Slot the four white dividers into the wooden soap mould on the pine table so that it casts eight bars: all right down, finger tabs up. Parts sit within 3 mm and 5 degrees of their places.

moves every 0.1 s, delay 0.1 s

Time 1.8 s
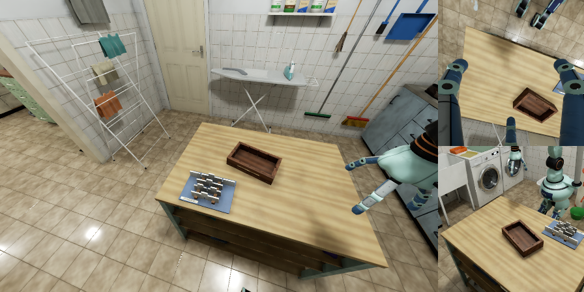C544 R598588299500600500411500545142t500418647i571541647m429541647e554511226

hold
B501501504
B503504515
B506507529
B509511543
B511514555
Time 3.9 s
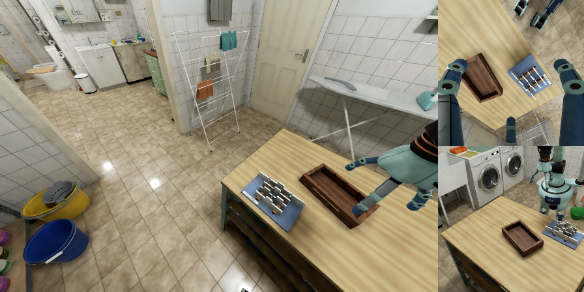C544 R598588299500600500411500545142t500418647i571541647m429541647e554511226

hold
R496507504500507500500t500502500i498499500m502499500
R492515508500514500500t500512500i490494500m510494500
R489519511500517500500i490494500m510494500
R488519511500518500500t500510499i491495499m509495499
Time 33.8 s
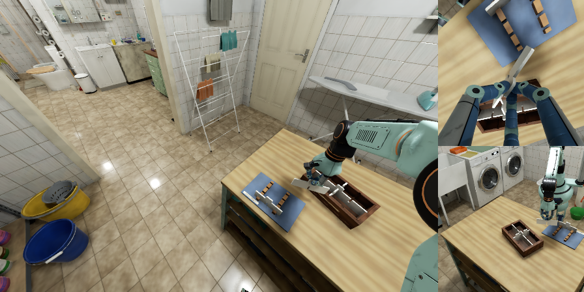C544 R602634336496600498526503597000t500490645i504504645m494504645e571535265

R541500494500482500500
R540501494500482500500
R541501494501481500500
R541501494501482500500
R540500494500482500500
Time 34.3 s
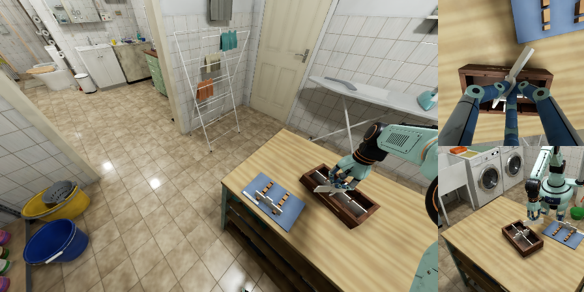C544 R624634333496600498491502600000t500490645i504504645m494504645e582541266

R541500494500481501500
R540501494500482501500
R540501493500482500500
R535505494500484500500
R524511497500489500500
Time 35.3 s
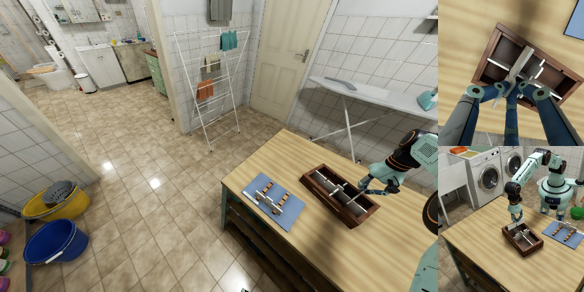C544 R649638329495600496454501589000t500490645i504504645m494504645e596556268

hold
R500500500
R500504500501500500500
R500508501502500501500
R500510500
R500510500
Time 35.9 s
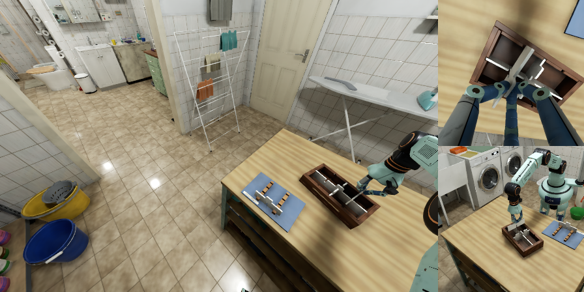C544 R649640329495600498454500589000t500490645i504504645m494504645e596556268

R500509500
R500508500
R501507501501499500500
R502506501
R501505500501500498500
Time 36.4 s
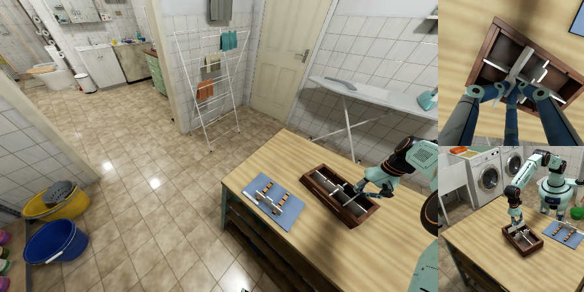C544 R649645330494600498453499588000t500490645i504504645m494504645e597558269

R499506499501500496500
R497508499502500496500
R497511499502500497500
R498513499
R498515499
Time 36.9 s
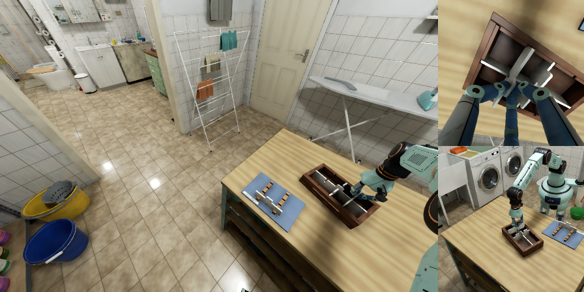C544 R648649329500600501453499588000t500490645i504504645m494504645e595555268

R499516500
R500513500
R500507500
hold
hold
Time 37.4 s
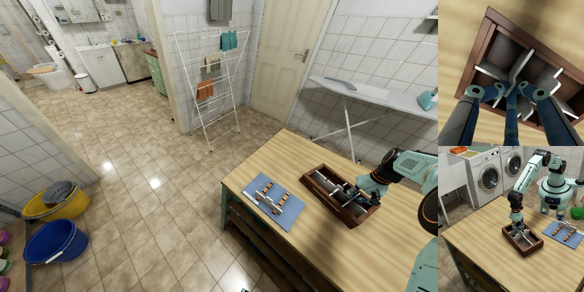C544 R648655329500600501453499588000t500490645i504504645m494504645e596557269

R500500500t500523485i473483475m527483476
Rt500508496i490493493m510494494
Rt500499500i501500500m499500500
Rt500497500i502501500m498501500
Rt500497499i503502499m497502499
hold
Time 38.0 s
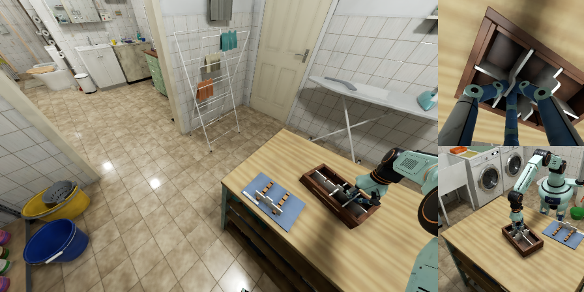C544 R648655329500600501453499588006t500486646i507506646m492506645e596557269

hold
Ri504502501m498501501
Rt500500501i505502501m497501501
Rt500499501m496501501
Rt500499501i503500501m497501501
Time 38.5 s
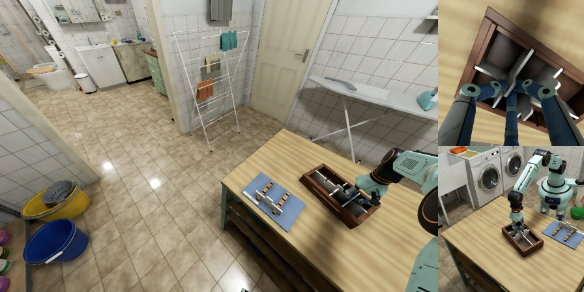C544 R648655329500600501453499588012t500485646i511508646m489507645e596557269

hold
hold
R500489500t500496500i504502500m496502501
R497478500500502500500
R484474500500508500500
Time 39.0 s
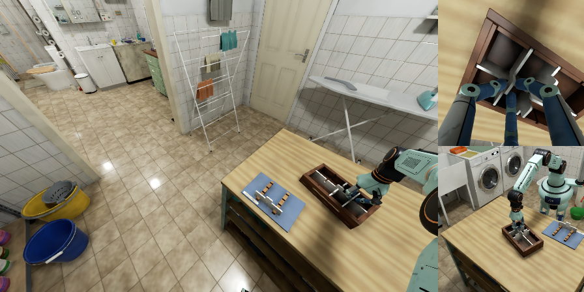C544 R648652329500600501453499588019t500482646i515509647m485509646e595556269

R470477500500515500500
R461486500500518500500
R456495500500518500500
R453500500499518500500
R452501500499518501500
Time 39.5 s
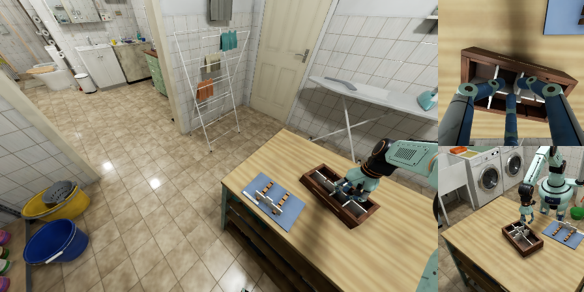C544 R627644329501600501484499599023t500480646i517510647m483510647e582541266

R453500500500518501500
R453500500500518500500
R453500500500518500500
R452501500500518501500
R453501500500518501500
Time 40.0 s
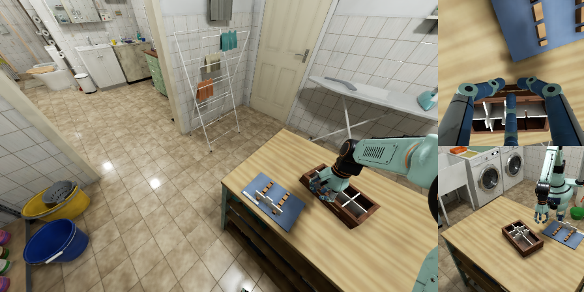C544 R601645329501600501518499598023t500480646i517510647m483510647e570533263

R454500500499518501500
R453500500499518501500
R453501500500518501500
R454500500500518501500
R453500500500518501500
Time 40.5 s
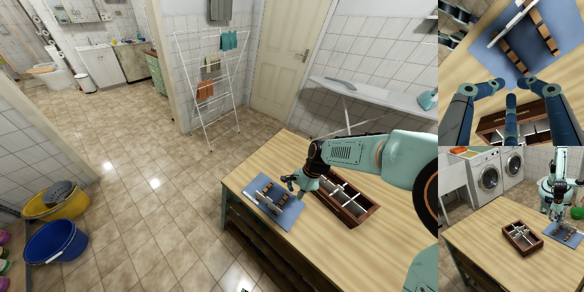C544 R575645329501600500550500587023t500480646i517510647m483510647e560529262

R454502500500518500500
R457504500500517500500
R468510500500514501500
R483514500500509501500
R493510500
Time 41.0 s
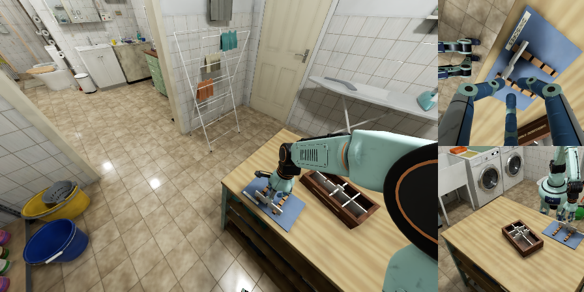C544 R556649329501600500572500570023t500480646i517510647m483510647e553529264

hold
hold
hold
R500508500
R499516500500501501500
